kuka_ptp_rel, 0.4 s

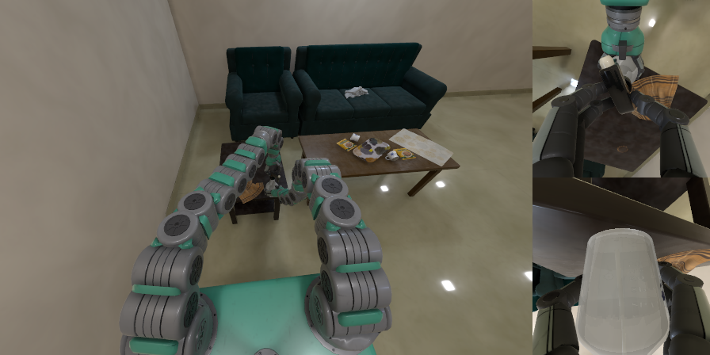R joints 1 31 1 21 -29 -18 -88, 786 -120 35, 75 35 -56, -42 91 0, 54, tips 0 -37 144, 12 37 147, -12 31 146. L joints -10 32 -11 -2 -2 30 -35, 769 -129 215, 0 0 -100, -40 92 0, 23, tips 0 21 146, 12 -24 147, -12 -15 146. Camera 27 -8 1038, 65 -7 -76, -11 -99 0

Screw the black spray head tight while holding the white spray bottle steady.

R: GRIP(38.7)
L: PTP_REL {A1 1.54, A2 -1.58, A3 -0.81, A4 1.41, A5 1.66, A6 -0.41, A7 0.13}
L: GRIP(35.8)
L: SET_thumb({thumb_x 0.0, thumb_y 10.1, thumb_z 0.1})
L: SET_index({index_x 0.0, index_y -8.7, index_z -0.5})
L: SET_middle({middle_x 0.0, middle_y -10.8, middle_z 0.6})
